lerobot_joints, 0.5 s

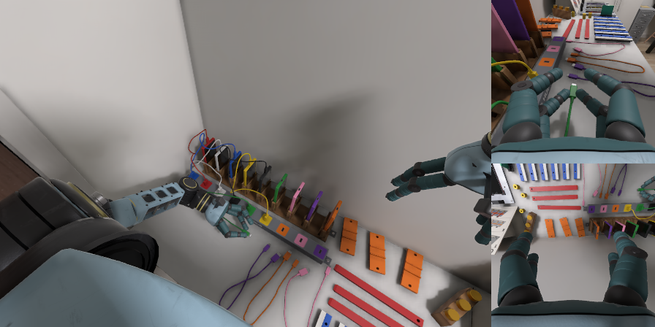R joints 94 36 -80 102 -84 101 157, 453 -109 427, 0 0 -100, 0 100 0, 112, tips 19 -66 131, 19 66 131, -19 66 131, -19 -66 131. L joints 0 40 -24 63 123 -71 -33, 361 221 73, 14 -92 -36, -99 -15 0, 29, tips 19 23 131, 19 -22 131, -19 -12 132, -19 12 132. Torso joints 878. Base. Camera 116 45 773, 52 36 -78, 57 -82 0
{"right_j1.pos": 94.0, "right_j2.pos": 35.7, "right_j3.pos": -80.4, "right_j4.pos": 101.9, "right_j5.pos": -84.4, "right_j6.pos": 101.0, "right_j7.pos": 157.0, "right_grip.pos": 100, "right_thumb_x.pos": 18.6, "right_thumb_y.pos": -65.9, "right_thumb_z.pos": 131.2, "right_index_x.pos": 18.6, "right_index_y.pos": 65.7, "right_index_z.pos": 131.2, "right_middle_x.pos": -18.6, "right_middle_y.pos": 65.7, "right_middle_z.pos": 131.2, "right_ring_x.pos": -18.6, "right_ring_y.pos": -65.7, "right_ring_z.pos": 131.2, "left_j1.pos": -0.3, "left_j2.pos": 39.7, "left_j3.pos": -24.4, "left_j4.pos": 63.0, "left_j5.pos": 122.7, "left_j6.pos": -71.3, "left_j7.pos": -32.6, "left_grip.pos": 26, "left_thumb_x.pos": 18.6, "left_thumb_y.pos": 22.8, "left_thumb_z.pos": 130.9, "left_index_x.pos": 18.6, "left_index_y.pos": -22.5, "left_index_z.pos": 131.0, "left_middle_x.pos": -18.6, "left_middle_y.pos": -11.9, "left_middle_z.pos": 131.7, "left_ring_x.pos": -18.6, "left_ring_y.pos": 11.9, "left_ring_z.pos": 131.7, "t1.pos": 878.4, "forward.pos": 0.0, "left.pos": 0.0, "turn_left.pos": 0.0}

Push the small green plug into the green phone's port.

{"right_j1.pos": 93.9, "right_j2.pos": 35.7, "right_j3.pos": -80.4, "right_j4.pos": 101.8, "right_j5.pos": -84.4, "right_j6.pos": 101.0, "right_j7.pos": 156.9, "right_grip.pos": 100, "right_thumb_x.pos": 18.6, "right_thumb_y.pos": -65.8, "right_thumb_z.pos": 131.2, "right_index_x.pos": 18.6, "right_index_y.pos": 65.7, "right_index_z.pos": 131.2, "right_middle_x.pos": -18.6, "right_middle_y.pos": 65.7, "right_middle_z.pos": 131.2, "right_ring_x.pos": -18.6, "right_ring_y.pos": -65.7, "right_ring_z.pos": 131.2, "left_j1.pos": -1.5, "left_j2.pos": 60.4, "left_j3.pos": -30.6, "left_j4.pos": 102.6, "left_j5.pos": 99.1, "left_j6.pos": -50.1, "left_j7.pos": 8.8, "left_grip.pos": 26, "left_thumb_x.pos": 18.6, "left_thumb_y.pos": 22.9, "left_thumb_z.pos": 130.9, "left_index_x.pos": 18.6, "left_index_y.pos": -22.2, "left_index_z.pos": 131.0, "left_middle_x.pos": -18.6, "left_middle_y.pos": 0.2, "left_middle_z.pos": 126.8, "left_ring_x.pos": -18.6, "left_ring_y.pos": 0.0, "left_ring_z.pos": 127.0, "t1.pos": 878.4, "forward.pos": 0.0, "left.pos": 0.0, "turn_left.pos": 0.0}
